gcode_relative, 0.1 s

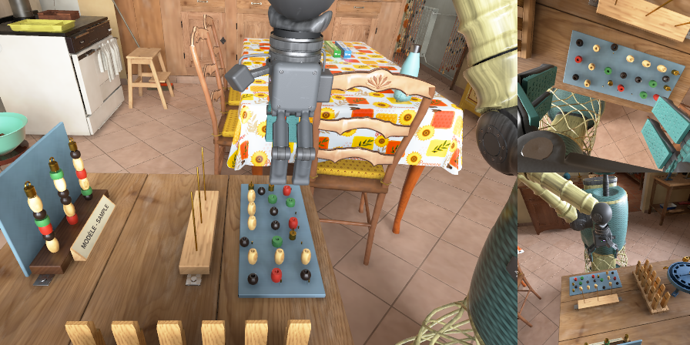R 528 -142 187, 0 -1 -100, -6 -100 1, 110. Camera 613 266 427, -10 -84 -54, -100 9 4

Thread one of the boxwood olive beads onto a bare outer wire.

G91 G1 X7.8 Y3.0 Z-17.2 A0.0 B0.0 C0.0 S74.2
